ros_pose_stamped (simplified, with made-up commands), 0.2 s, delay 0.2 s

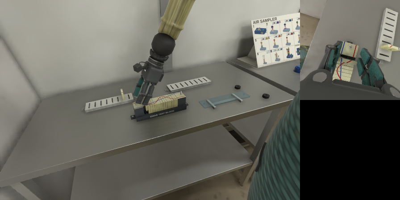R 636 -107 102, 28 40 -88, 82 -57 0, 51. Base. Camera 232 259 457, 57 -59 -57, -76 -64 -10
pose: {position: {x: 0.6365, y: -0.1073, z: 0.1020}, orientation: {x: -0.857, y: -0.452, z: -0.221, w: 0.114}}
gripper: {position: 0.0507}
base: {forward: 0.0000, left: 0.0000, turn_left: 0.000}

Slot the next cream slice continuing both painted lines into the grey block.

pose: {position: {x: 0.6357, y: -0.1079, z: 0.0978}, orientation: {x: -0.857, y: -0.451, z: -0.222, w: 0.114}}
gripper: {position: 0.0410}
